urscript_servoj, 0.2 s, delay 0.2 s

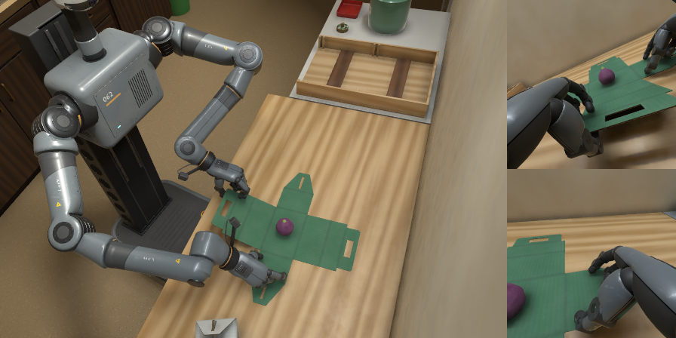R joints 40 49 -42 72 -114 37 -131, 690 -165 773, 11 56 -82, 96 -29 -7, 46, tips 17 4 121, 27 89 122, 6 44 75, -13 40 67. L joints 71 37 -100 121 16 -95 138, 491 -23 803, 30 -13 -95, -90 -38 -23, 13, tips 17 -24 107, 25 -64 109, 6 -44 74, -13 -40 66. Torso joints 566. Base. Camera 1004 -581 1859, -39 50 -78, 85 52 -9
servoj([0.6897, 0.8627, -0.7257, 1.2509, -1.9934, 0.6530, -2.2916]) # right
rq_move(133) # right
set_thumb([0.017, 0.004, 0.121]) # right
set_index([0.027, 0.089, 0.122]) # right
set_middle([0.006, 0.044, 0.075]) # right
set_ring([-0.013, 0.040, 0.067]) # right
servoj([1.2405, 0.6405, -1.7407, 2.1161, 0.2814, -1.6564, 2.4051]) # left
rq_move(221) # left
set_thumb([0.017, -0.024, 0.107]) # left
set_index([0.025, -0.064, 0.109]) # left
set_middle([0.006, -0.044, 0.074]) # left
set_ring([-0.013, -0.040, 0.066]) # left
set_torso([0.566])
set_base([0.000, 0.000, 0.0000])

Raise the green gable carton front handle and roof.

servoj([0.6818, 0.8529, -0.7355, 1.2378, -2.0149, 0.6320, -2.2948]) # right
rq_move(139) # right
set_thumb([0.010, 0.006, 0.122]) # right
set_index([0.027, 0.088, 0.123]) # right
set_middle([0.006, 0.044, 0.076]) # right
set_ring([-0.013, 0.041, 0.067]) # right
servoj([1.2787, 0.7437, -1.5939, 2.1519, 0.4645, -1.5574, 2.2949]) # left
rq_move(229) # left
set_thumb([0.017, -0.024, 0.108]) # left
set_index([0.025, -0.056, 0.109]) # left
set_middle([0.006, -0.044, 0.075]) # left
set_base([0.000, 0.000, 0.0004])
